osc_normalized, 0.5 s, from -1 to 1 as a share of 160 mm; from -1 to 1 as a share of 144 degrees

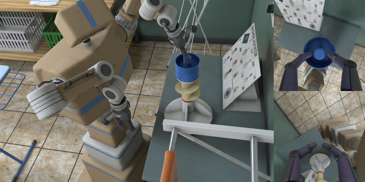R 300 -201 346, 0 0 -100, -96 27 0, 14, tips 0 -15 146, 0 15 147. L 384 198 427, 24 20 -95, 63 -77 0, 44, tips 0 30 146, 0 -30 146. Base. Camera 814 -750 1325, -42 55 -72, 86 50 -13

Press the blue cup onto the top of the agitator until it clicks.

[-0.003, -0.005, 0.000, 0.000, 0.000, 0.000, 0.77, 0.000, 0.000, 0.000, 0.000, 0.000, 0.000, -0.385, 0.019, 0.213, -0.018, 0.036, -0.136, 0.31, 0.000, 0.000, 0.000, 0.000, 0.000, 0.000, 0.000, 0.000, 0.000]
